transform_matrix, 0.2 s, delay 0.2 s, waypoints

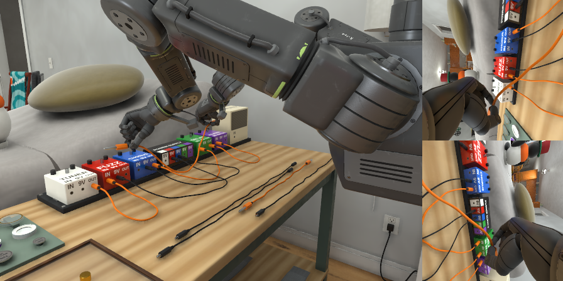R 592 -167 933, 16 -62 -77, 97 25 -1, 0, tips 14 31 90, 16 47 91, 6 37 57, -8 34 50, -18 34 45. L 595 161 930, 19 62 -76, -95 30 0, 0, tips 14 -31 90, 16 -46 92, 6 -37 57, -8 -35 50, -18 -33 46. Base. Camera -15 619 1135, 59 -77 -25, -79 -61 -1
right matrix: -0.196 0.968 0.156 0.592 0.740 0.250 -0.624 -0.167 -0.643 -0.007 -0.766 0.933; gripper: 0.000; thumb: 0.014 0.031 0.090; index: 0.016 0.047 0.091; middle: 0.006 0.037 0.057; ring: -0.008 0.034 0.050; little: -0.018 0.034 0.045
left matrix: -0.230 -0.954 0.190 0.595 -0.728 0.299 0.618 0.161 -0.646 0.004 -0.763 0.930; gripper: 0.000; thumb: 0.014 -0.031 0.090; index: 0.016 -0.046 0.092; middle: 0.006 -0.037 0.057; ring: -0.008 -0.035 0.050; little: -0.018 -0.033 0.046
base: 0.000 0.000 0.000

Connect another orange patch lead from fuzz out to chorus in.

right matrix: -0.439 0.819 0.368 0.619 0.629 0.573 -0.525 -0.113 -0.642 0.001 -0.767 0.921; thumb: 0.015 0.035 0.089; index: 0.017 0.044 0.090; middle: 0.006 0.037 0.056; ring: -0.009 0.035 0.050; little: -0.017 0.034 0.045
left matrix: -0.455 -0.802 0.387 0.613 -0.615 0.598 0.514 0.124 -0.644 -0.004 -0.765 0.906; thumb: 0.015 -0.035 0.088; index: 0.016 -0.042 0.090; ring: -0.008 -0.034 0.051; little: -0.017 -0.033 0.045
